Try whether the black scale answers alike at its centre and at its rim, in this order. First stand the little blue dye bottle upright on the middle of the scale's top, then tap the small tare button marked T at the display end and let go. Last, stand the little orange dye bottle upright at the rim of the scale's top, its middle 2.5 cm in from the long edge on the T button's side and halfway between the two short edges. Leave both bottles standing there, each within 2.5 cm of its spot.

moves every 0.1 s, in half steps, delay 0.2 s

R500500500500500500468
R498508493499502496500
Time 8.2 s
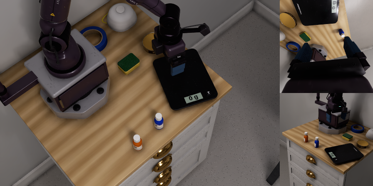C561 R510746411500600500540500408094e451652419

R495520482498508491500
R493536467499516481500
R491552454499524468500
R491550454499524466500
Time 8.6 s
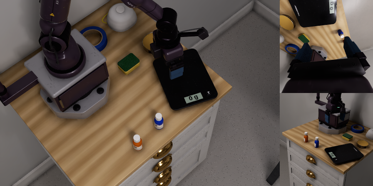C561 R509749408505600499536498407084e450652419

R493536467502520473500
R495526476502516480500
R497524476502514480500
R497526476502514480500
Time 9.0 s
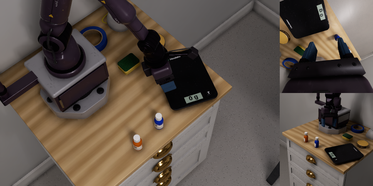C561 R507759400526596497519492402062e451652416

R494524477501514484500
R495520480500512485500
R495518482502510486500
R497516482504510487500
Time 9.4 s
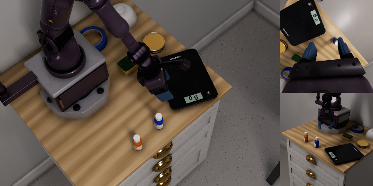C561 R506764395539592495507491401062e452654407

R499516483504508487500
R496516484502508486500
R496518484503510484500e488526440
R495526474506512481500e484544420
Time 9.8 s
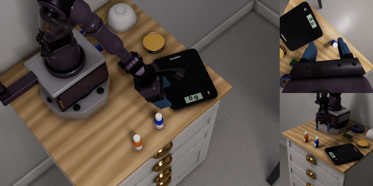C561 R506768391548588494500493400062e449657392

R492536464507514475500e473568394
R493534467507514477500
R494526477505510485500
R496514486
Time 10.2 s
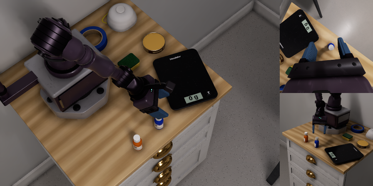C561 R504774385560579492489498401062e445667374

R497504495501502498500
hold
R500500500
R500502500
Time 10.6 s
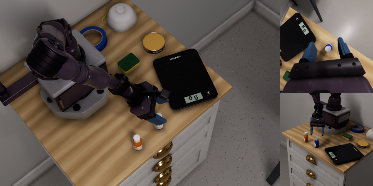C561 R504777382564576491486500401062e442674365

R500514500
R500528500
R500546500
R500560500
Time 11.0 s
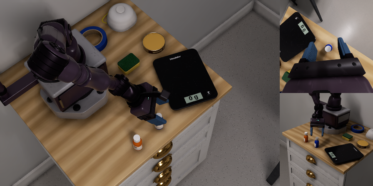C561 R504779382564576491486500401062e442676364

R500560500
R499552502
R499540502
R500528500
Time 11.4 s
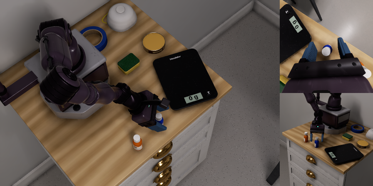C561 R504791382564576491486500401062e446689356

R501516498
hold
hold
hold
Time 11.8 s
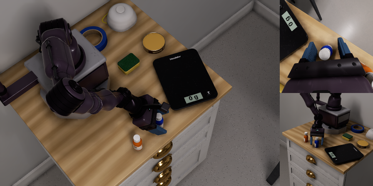C561 R504796382564576491486500401062e448696353

R499500502500500500460
R499500502500500500460
R500500500500500500460
R500500500500500500465
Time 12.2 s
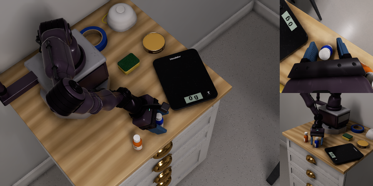C561 R504796382564576491486500401046e448696353

hold
hold
hold
hold
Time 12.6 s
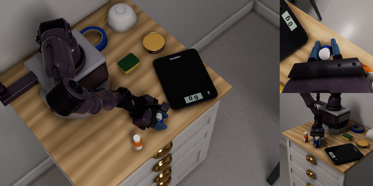C561 R504796382564576491486500401029e448696353

R501480502
R505460510500498500500
R518448532500496500500
R530444555500494500500e540442547
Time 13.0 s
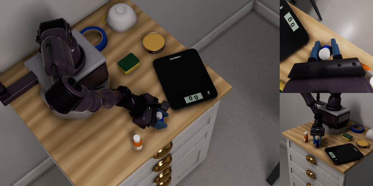C561 R504793383564576491486500401029e448695354

R541456574500494500500e561454553
R546470586500494500500
R548482593500494500500
R550490594500492500500
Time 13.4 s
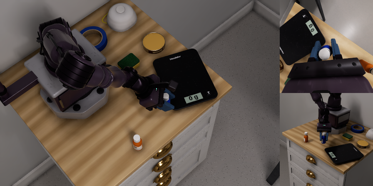C561 R511783396564577493490500400029e455683363

R550496594500492500500
R546500591501492498500
R538514576
R531528559502496501500
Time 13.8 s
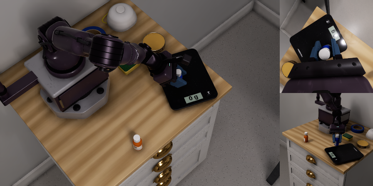C561 R522781416564577497495500400029e472683375

R519532535
R508528515500498500500
R501518504
hold
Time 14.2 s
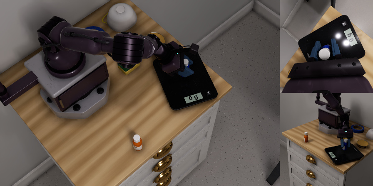C561 R527787427564577499498500400029e484691381

hold
hold
R500502500
R500506500
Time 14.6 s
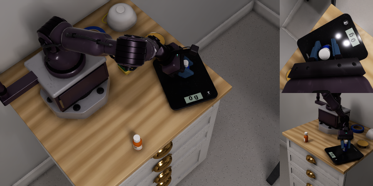C561 R527788427564577499498500400029e485693381

R498510499
R498510499
R499510502
R499510502
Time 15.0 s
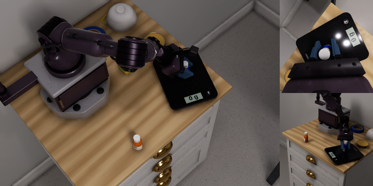C561 R527790427564577499498500400029e485694381

R498508499
hold
hold
R500502500500500500525
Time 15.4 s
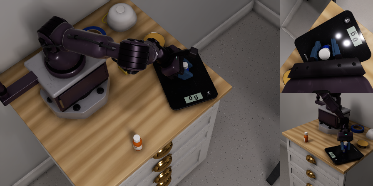C561 R527792427564576499498500400029e486697381

hold
hold
hold
hold
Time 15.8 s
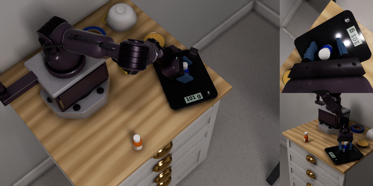C561 R527792427564576499498500400054e486697381

hold
R500496500
R500482500500498500500
R504468499500496500500
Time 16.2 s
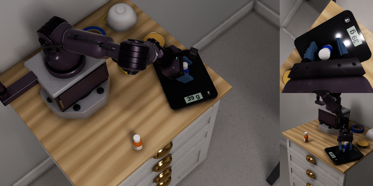C561 R527792427564576499498500400054e486697381

R517454499501494498500
R535450496501490496500
R555464489499486496500
R568482482499484496500
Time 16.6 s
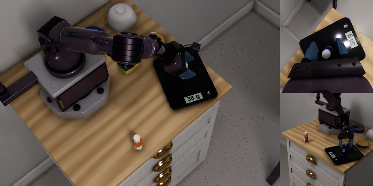C561 R529784427565576501502500400054e483690381

R561494462502482494500
R548500443502482494500
R531510436499486496500
R518516445499488496500
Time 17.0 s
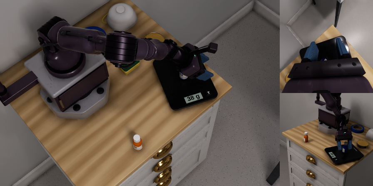C561 R542780421567573510514500401054e480687379

R508522465501492498500
R503522484501496498500
R499514496
R501506498500500500500
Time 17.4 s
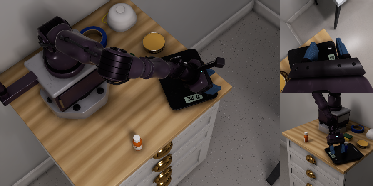C561 R546784411568572515522500402054e476692371

hold
R500500500
R500500500500500500460
R500508500500500500460
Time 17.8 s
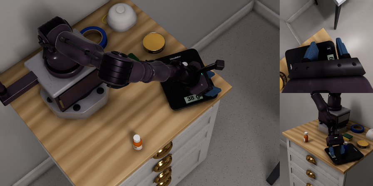C561 R546786411568572516523500403054e476694370

R500518500500500500460
R500526500
R500526500e509522496
R500524500e509520498
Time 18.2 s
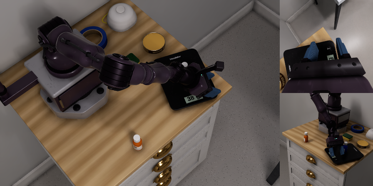C561 R546788411568572516522500403054e476696370

R500522500500500500460e505518497
R500518500500500500474
R500514500
R500510500
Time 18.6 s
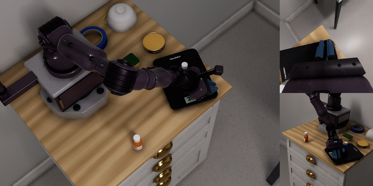C561 R546793411568572516523500403000e478701369

R500508500
hold
R500504500
R500494500
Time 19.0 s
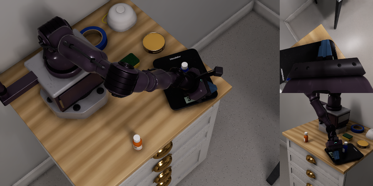C561 R546795411568572516523500403000e478703368

R500480500
R500470500
R500468500
R500480500
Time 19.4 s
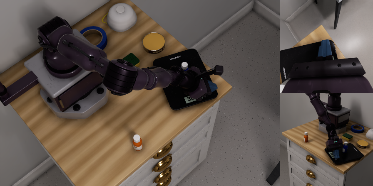C561 R546792411568572516523500403000e478701369

hold
hold
R496480499500502500540
R492460493500502500540
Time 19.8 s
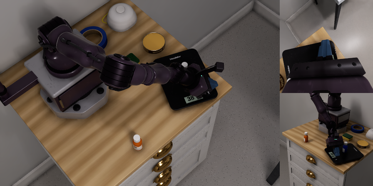C561 R546788411568572516523500403000e477697370

R477444481500506500540
R458440467500510500522
R439450453499512502500
R428468441501516502500
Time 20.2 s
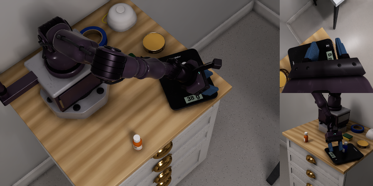C561 R542779408568572513519500402054e473689370

R420486437501518502500
R417496436499518502500e422484475
R417504434499518502500e420490474
R417508434500518500500e417498476
